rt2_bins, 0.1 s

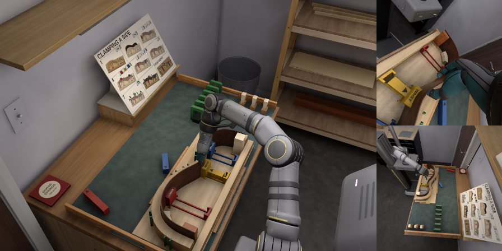R 396 -294 156, 7 -14 -99, 1 99 -14, 24, tips 13 14 105, 13 64 106, 5 36 62. Base. Camera 90 465 1105, 31 -65 -69, -90 -44 1

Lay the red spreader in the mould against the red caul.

0 142 141 129 128 121 125 178 128 128 128 128 128 128 128 128 128 128 128 128
